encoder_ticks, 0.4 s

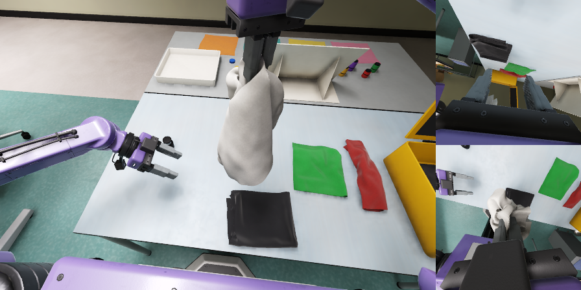R joints 130 19 92 82 0 -139 98, 415 -26 492, 0 0 -100, 42 -91 0, 8. L joints 94 82 70 124 -32 -56 -54, 397 165 179, 0 -80 -60, 100 5 -6, 61. Torso joints 718. Base. Head 6 54. Camera 122 8 684, 58 6 -81, 10 -100 0
3528,2263,3095,2981,2049,470,3165,8,3119,2980,2842,3457,1686,1412,1430,61,718,0,0,2048,2113,2667

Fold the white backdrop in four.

3528,2263,3096,2981,2050,469,3164,5,3016,2959,2847,3379,1993,1424,1082,61,718,0,0,2048,2113,2668
